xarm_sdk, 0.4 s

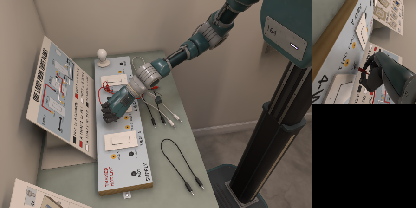R 531 -264 64, 63 -48 -61, 59 80 -2, 0, tips 17 35 106, 19 55 109, 7 45 63, -10 43 56, -22 42 51. Base. Camera 609 394 787, -28 -63 -72, -92 39 1
arm.set_servo_cartesian([530.8, -263.8, 63.6, -178.2, 52.4, 145.0])
arm.set_gripper_position(4)
arm.move_thumb(17.0, 34.6, 106.3)
arm.move_index(18.6, 55.2, 108.5)
arm.move_middle(6.7, 44.9, 63.0)
arm.move_ring(-10.4, 43.3, 56.1)
arm.move_little(-22.4, 41.6, 51.2)
base.move(0.0, 0.0, 0.0)

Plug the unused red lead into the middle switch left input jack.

arm.set_servo_cartesian([522.0, -254.5, 66.0, -178.3, 66.3, 144.6])
arm.set_gripper_position(0)
arm.move_thumb(18.7, 44.3, 101.4)
arm.move_index(20.6, 45.1, 102.2)
arm.move_middle(6.7, 44.9, 62.9)
arm.move_ring(-10.7, 42.7, 56.6)
arm.move_little(-22.1, 41.6, 51.1)
base.move(-0.1, 0.0, 0.0)
